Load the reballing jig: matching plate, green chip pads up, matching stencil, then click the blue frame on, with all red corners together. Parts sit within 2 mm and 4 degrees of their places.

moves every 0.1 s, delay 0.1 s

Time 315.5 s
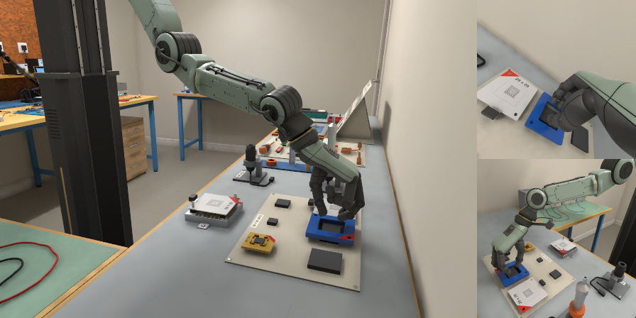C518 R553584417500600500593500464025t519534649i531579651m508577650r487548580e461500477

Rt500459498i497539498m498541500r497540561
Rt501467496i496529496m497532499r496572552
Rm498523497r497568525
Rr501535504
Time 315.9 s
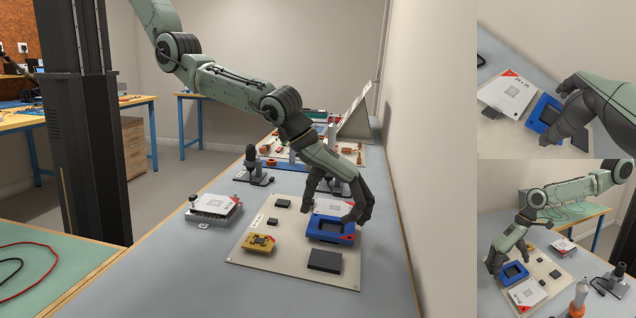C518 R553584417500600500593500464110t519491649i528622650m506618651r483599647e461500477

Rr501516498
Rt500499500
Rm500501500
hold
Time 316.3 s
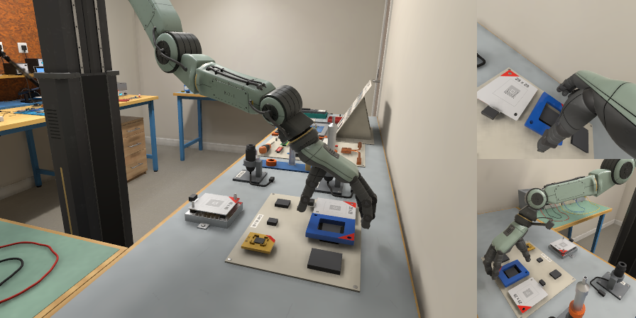C518 R553584417500600500593500464115t520487647i527625649m505625650r484626646e461500477

hold
R500503500t500503501i500497501m500497500r500496500
R500506500t500508502i500494502
R500509500t500501500i500498500m500499500r500499500
R500511500t500504501i500499500m500499500r500499500
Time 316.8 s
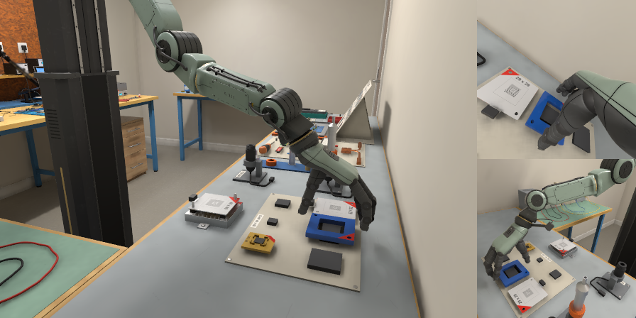C518 R553586417500600500593500464111t520492649i527621650m505623650r484623646e462499476

R500512500t500498499i500502499
R500510500t500499500r500499500
R500507500
R500505500
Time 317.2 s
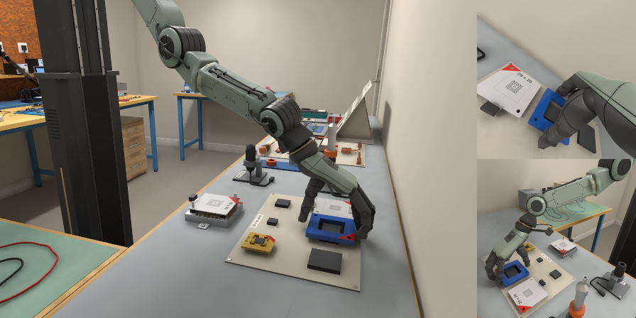C518 R553591417500600500593500464110t520490648i527617651m505623650r484623646e464497474

hold
Ri501506498
Rt500501500i501507498m500498500r500499500
Rt500505500m500495500r500495500
Rt500508500m500492500r500492500
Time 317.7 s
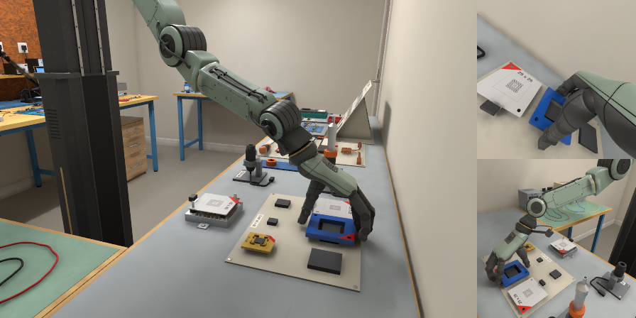C518 R553591417500600500593500464111t520491649i527618651m505622650r484623646e465496474

Rt500510500i500503499m500490500r500490500
Rt500510500m500489500r500490500
Rt500501500m500499500r500496500
Rt500522501i499490502m500495500r500499500
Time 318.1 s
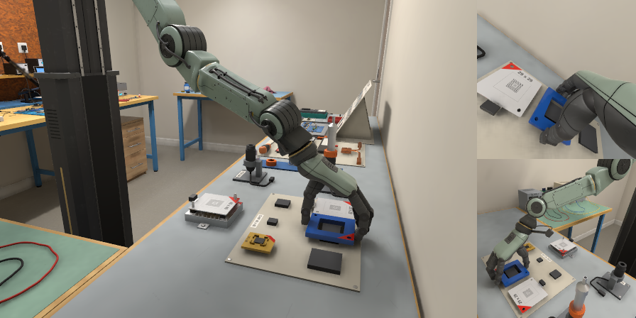C518 R553592417500600500593500464100t520498648i527622650m505614650r484613645e465496474

Rt501546497i499477504m500489500
Rt502563490i499468503m500482499r501496500
Rr501491501
Rt503562488i500471501m501480498r501490501
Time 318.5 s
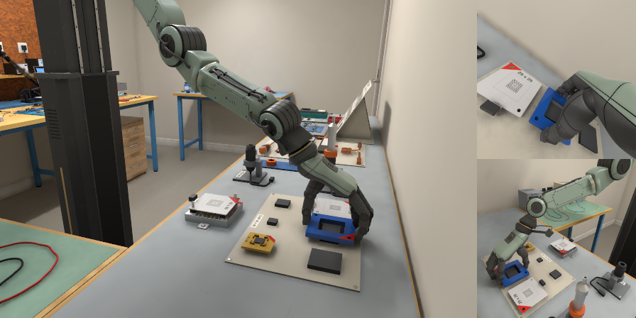C518 R553591417501600500593500464094t520501649i527615652m505613650r484613645e465496474

Rm501481498
Ri500472501
hold
R500497501
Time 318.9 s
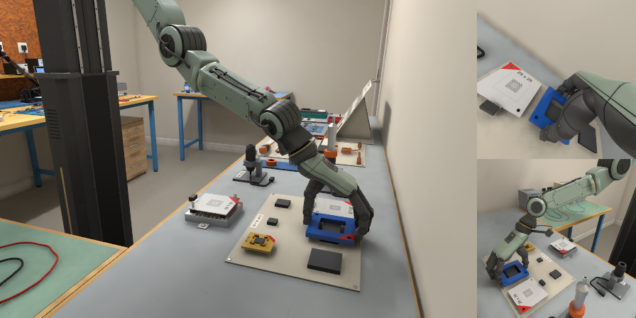C518 R553591417500600500593500464093t522502649i527615652m505614650r484613646e465496474

R500492500500499500500
R497484501500497500500t500560488m501479498
R492478502500495500500
R481477506500489500500
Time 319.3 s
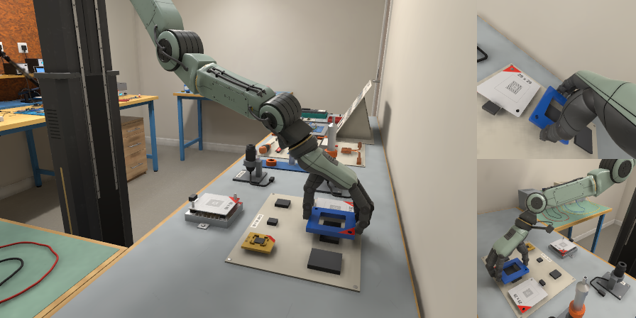C518 R552587417500600500595500467093t522502649i527615652m505614650r484614646e462499476

R470478509501481500500
R461483513501475500500
R455488514501470500500
R451494515501468501500
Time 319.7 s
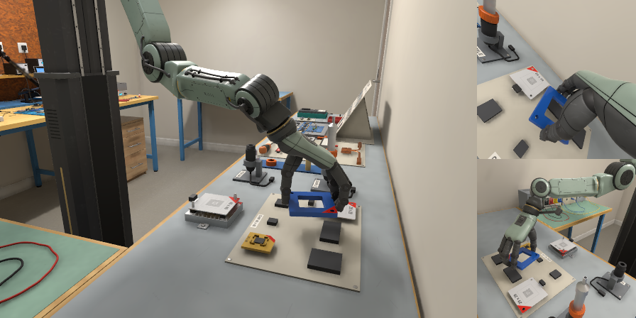C518 R538578422500600500600500498093t522502649i527615652m505614650r484614646e451506480

R450497515501468501500
R450500516501467501500t499560488
R451500516501467501500
R451500516501468501500
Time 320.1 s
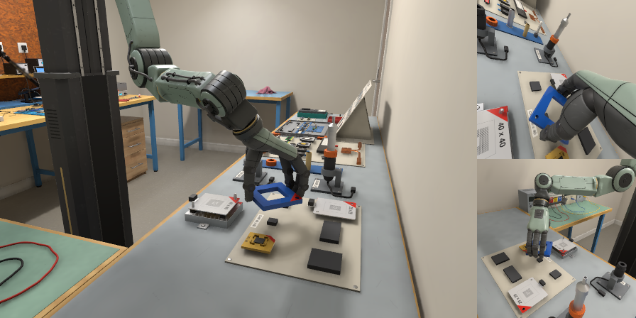C518 R516577429501600499589500546093t521502649i527615652m505614650r484614646e442510480

R450500515501468501500
R451501515501468502500
R453502515501469502500
R460504513501474502500
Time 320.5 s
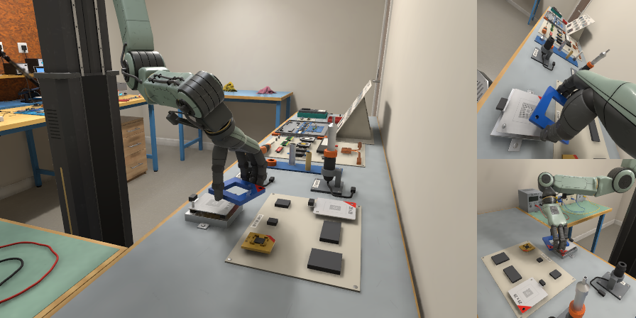C518 R495577437500600499558500582093t521502649i527615652m505614650r484614646e437512481

R470507510501480501500t498560489r501491500
R482508507501488501500
R491507503501494502500
R497504500
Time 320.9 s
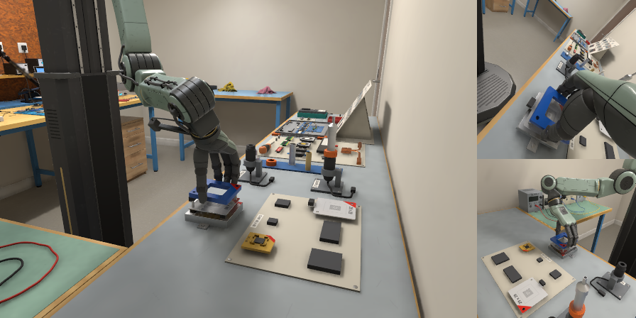C518 R484580441500600500535500594093t519502649i527615652m506615650r484615645e435513483

hold
hold
hold
R499502500499501498500t501559489r500489501
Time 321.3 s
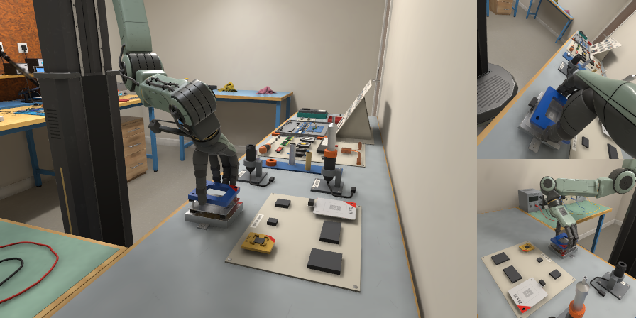C518 R483581441499600501534500594093t519502649i527615652m506615650r484615645e435513483

R499504500499501497500
R499504500
R500503500499500499500
R500504500
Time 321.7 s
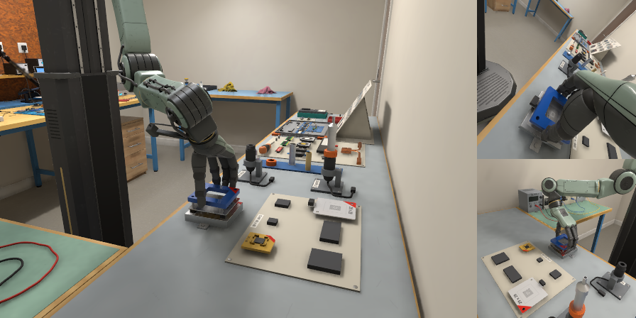C518 R483583441501600500535500594093t519502649i527615652m506615650r484615645e434513484

R500505500t502559489
R500505500
R500505500
R500504500
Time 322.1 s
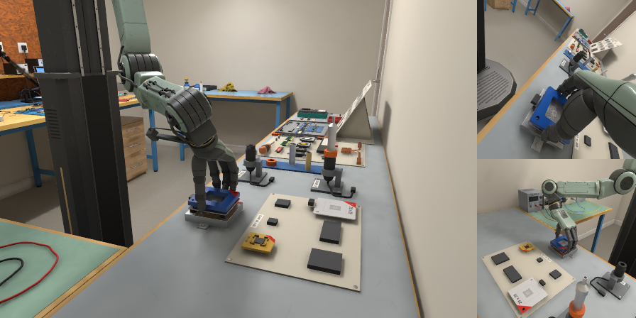C518 R483585440502600499535500594093t519502649i527615652m506615649r484615645e434513484

R500503500
hold
R500501500
hold
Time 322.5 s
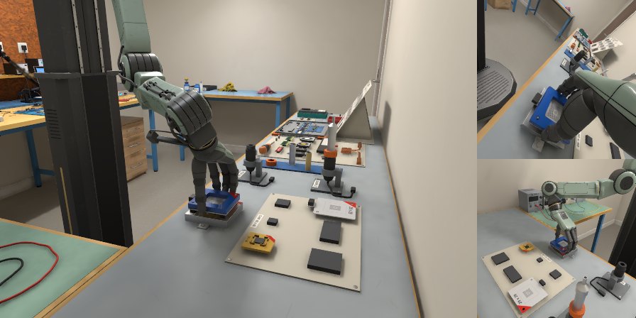C518 R483586440502600499535500594093t519502649i527615652m506614649r484615645e434513484

hold
R500502500
R500504500
R500506500t503559489i500472502m500478499
R500509501
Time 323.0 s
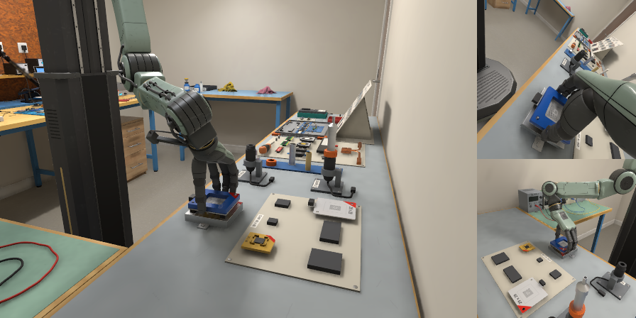C518 R483586440502600498535501594093t519502649i527615652m506614649r484615645e434513484

R500512501
R500514501t504560488i499470501m500480499r500491501
R500515501
R500516501
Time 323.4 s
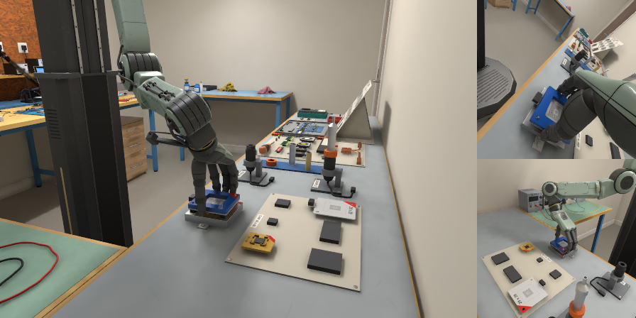C518 R483587440503600498535501594093t519502649i527615652m505614649r484615645e434513483

hold
R500515501
hold
hold
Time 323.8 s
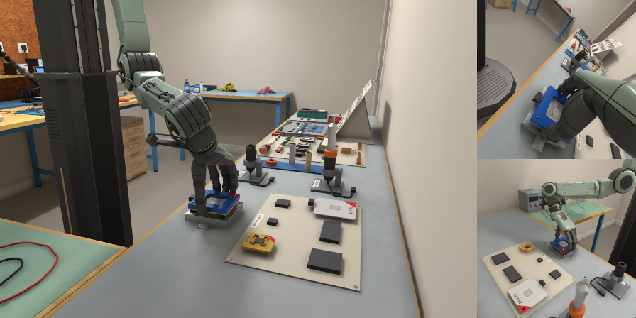C518 R483587440503600499534500594093t520503649i527615651m505615649r484615645e435512483

R500511501
R500507501
R500504501
R500501501500501501500
R500499501
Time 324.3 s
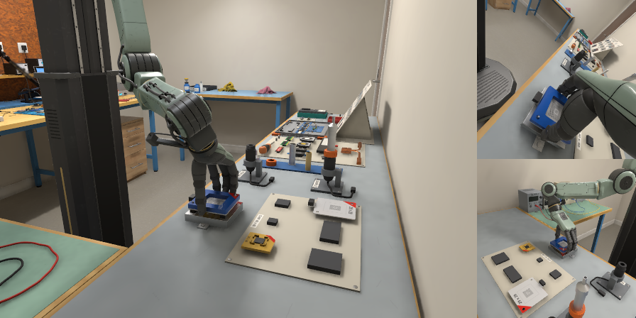C518 R483587440503600499534500594093t520503649i527615651m505615649r484615645e434513483

R500498501
hold
R500498501
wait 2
R500499501500500500500
hold
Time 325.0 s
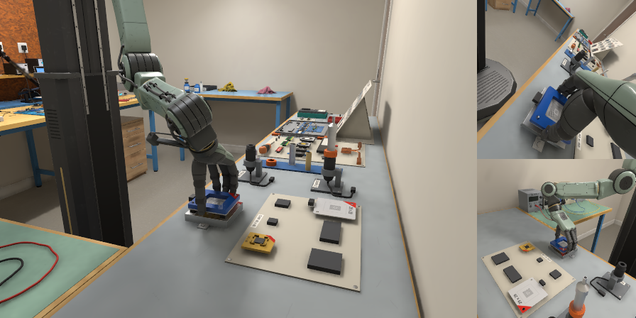C518 R483587440502600500534500594093t519502649i527615651m505615649r484615646e434513483

hold
hold
R500499500500500500500
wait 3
R500499501t502544495i500479502m500486499r501494500
R500499501500501500500t500513501i500494501m500496500r500498500
Rt500499500i500501500m500501500r500501500
hold
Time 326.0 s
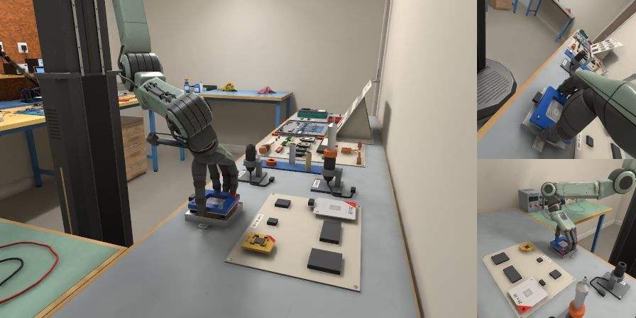C518 R483587440502600500534500594095t520501649i527615651m505615649r484615645e435513483

Rt500501500i500501500m500501500r500501500
R500499500t500501500i500501500m500501500r500501500
R500495500t500499500i500503500m500504500r500504500
R500490500t500492500i500505499m500507500r500507500
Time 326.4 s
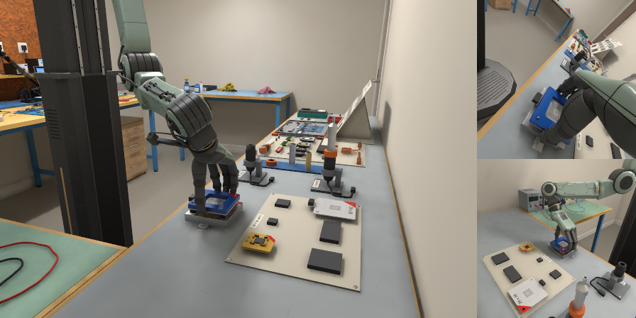C518 R483587441502600500534500594099t520499649i527618651m505617649r483616645e434513483

R501483500500502501500t500487498i500505498m500509500r500509500
R502476499500505501500m500506500
R506471495500511500500t500496499i500504499
R509468491500517500500
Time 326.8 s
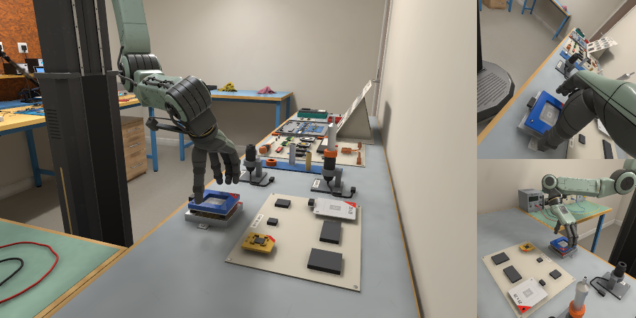C518 R484578440502600499540500592115t520487647i527619651m505625650r483625646e434513484

R513467488501524501500
R515468486501528501500
R514471487501526500500
R511476490501521500500
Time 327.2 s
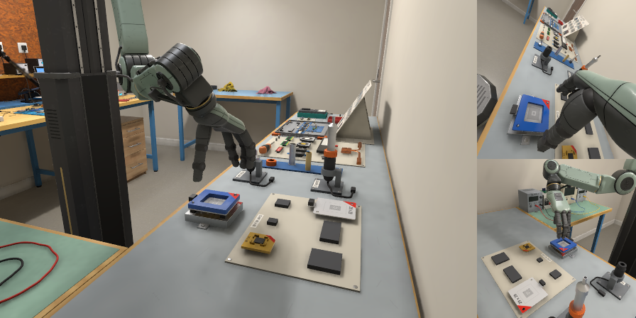C518 R490563434500600499570500571115t520487647i527623650m505626650r483626646e432514485

R507483494500513500500
R503490497500506500500
R501496499500502500500
hold
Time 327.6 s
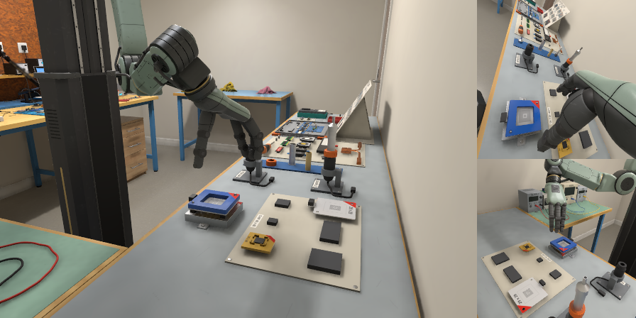C518 R492557432500600500581500558115t520487647i527623650m505626650r483626646e432514485

hold
hold
hold
hold
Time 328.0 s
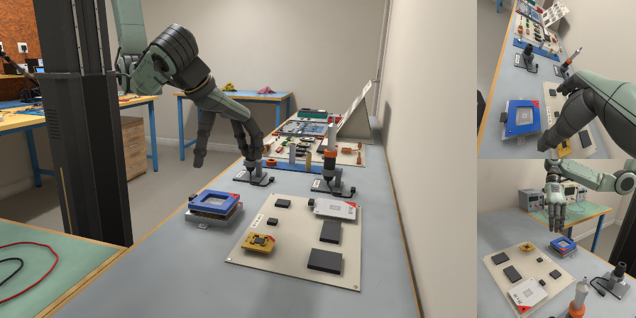C518 R492557432500600500581500558115t520487647i527623650m505626650r483626646e432514485

hold
hold
hold
hold
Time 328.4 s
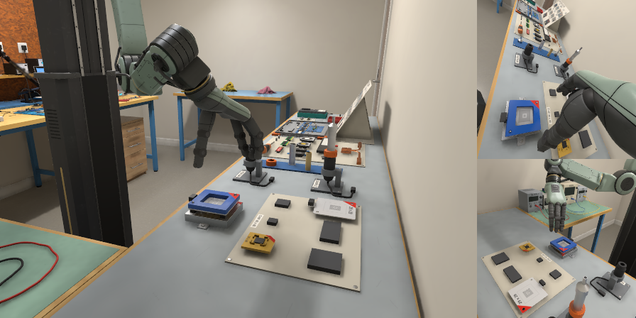C518 R492557432500600500581500558115t520487647i527623650m505626650r483626646e432514485

done
